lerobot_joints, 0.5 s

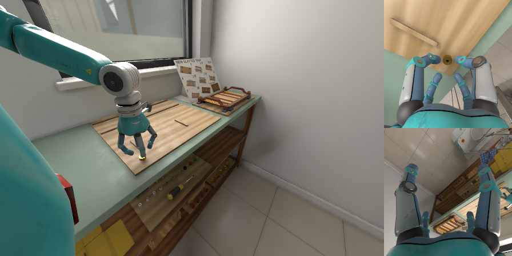R joints 92 30 -51 85 94 -113 -14, 444 -61 394, 0 0 -100, 0 100 0, 126, tips 0 -73 123, 72 0 123, 0 72 123, -72 0 123. L joints 18 84 -50 129 -116 68 36, 267 395 56, -1 0 -100, 96 -28 -1, 41, tips 0 28 123, 27 0 123, 0 -27 123, -28 0 123. Torso joints 535. Base. Head 42 32. Camera 143 60 331, 63 57 -53, 67 -74 0
{"right_j1.pos": 92.5, "right_j2.pos": 29.7, "right_j3.pos": -51.2, "right_j4.pos": 85.2, "right_j5.pos": 94.2, "right_j6.pos": -112.8, "right_j7.pos": -14.2, "right_grip.pos": 100, "right_thumb_x.pos": 0.0, "right_thumb_y.pos": -72.6, "right_thumb_z.pos": 123.2, "right_index_x.pos": 72.4, "right_index_y.pos": 0.0, "right_index_z.pos": 123.3, "right_middle_x.pos": 0.0, "right_middle_y.pos": 72.4, "right_middle_z.pos": 123.3, "right_ring_x.pos": -72.4, "right_ring_y.pos": 0.0, "right_ring_z.pos": 123.3, "left_j1.pos": 17.6, "left_j2.pos": 84.0, "left_j3.pos": -50.3, "left_j4.pos": 128.8, "left_j5.pos": -116.1, "left_j6.pos": 68.3, "left_j7.pos": 36.1, "left_grip.pos": 33, "left_thumb_x.pos": 0.0, "left_thumb_y.pos": 27.5, "left_thumb_z.pos": 123.1, "left_index_x.pos": 27.2, "left_index_y.pos": 0.0, "left_index_z.pos": 122.9, "left_middle_x.pos": 0.0, "left_middle_y.pos": -27.4, "left_middle_z.pos": 123.2, "left_ring_x.pos": -27.6, "left_ring_y.pos": 0.0, "left_ring_z.pos": 122.9, "t1.pos": 535.4, "forward.pos": 0.0, "left.pos": 0.0, "turn_left.pos": 0.0, "pan.pos": 41.9, "tilt.pos": 31.9}

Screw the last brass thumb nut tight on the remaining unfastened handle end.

{"right_j1.pos": 92.5, "right_j2.pos": 29.7, "right_j3.pos": -51.2, "right_j4.pos": 85.2, "right_j5.pos": 94.1, "right_j6.pos": -112.8, "right_j7.pos": -14.2, "right_grip.pos": 100, "right_thumb_x.pos": 0.0, "right_thumb_y.pos": -72.5, "right_thumb_z.pos": 123.2, "right_index_x.pos": 72.3, "right_index_y.pos": 0.0, "right_index_z.pos": 123.3, "right_middle_x.pos": 0.0, "right_middle_y.pos": 72.3, "right_middle_z.pos": 123.3, "right_ring_x.pos": -72.3, "right_ring_y.pos": 0.0, "right_ring_z.pos": 123.3, "left_j1.pos": 17.4, "left_j2.pos": 83.6, "left_j3.pos": -50.6, "left_j4.pos": 128.6, "left_j5.pos": -116.8, "left_j6.pos": 68.1, "left_j7.pos": 36.2, "left_grip.pos": 33, "left_thumb_x.pos": 0.0, "left_thumb_y.pos": 27.6, "left_thumb_z.pos": 123.1, "left_index_x.pos": 27.3, "left_index_y.pos": 0.0, "left_index_z.pos": 122.8, "left_middle_x.pos": 0.0, "left_middle_y.pos": -27.5, "left_middle_z.pos": 123.1, "left_ring_x.pos": -27.8, "left_ring_y.pos": 0.0, "left_ring_z.pos": 122.9, "t1.pos": 535.5, "forward.pos": -0.1, "left.pos": 0.0, "turn_left.pos": 0.0, "pan.pos": 41.8, "tilt.pos": 31.9}
